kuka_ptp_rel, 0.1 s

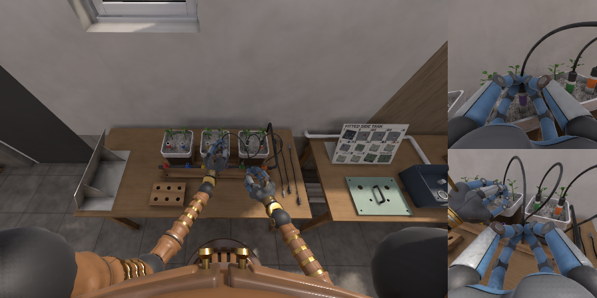R joints -34 -33 13 106 21 1 122, 526 -140 237, 90 34 -26, 7 -73 -68, 6, tips 0 -10 177, 14 2 177, 4 15 175, -12 -3 174. L joints -36 -5 10 74 24 27 110, 696 12 252, 96 -26 8, -25 -71 66, 8, tips 0 10 180, 12 -2 179, 5 -17 176, -15 6 175. Torso joints 617. Base. Head 0 57. Camera 100 -1 1116, 54 0 -84, 0 -100 0

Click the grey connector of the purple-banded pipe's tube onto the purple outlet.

R: GRIP(0.0)
R: SET_thumb({thumb_x 0.0, thumb_y -3.7, thumb_z 3.4})
R: SET_index({index_x 5.0, index_y 0.1, index_z 5.5})
R: SET_middle({middle_x 0.2, middle_y 5.0, middle_z 5.0})
R: SET_ring({ring_x -4.9, ring_y 0.1, ring_z 5.0})
L: GRIP(0.4)
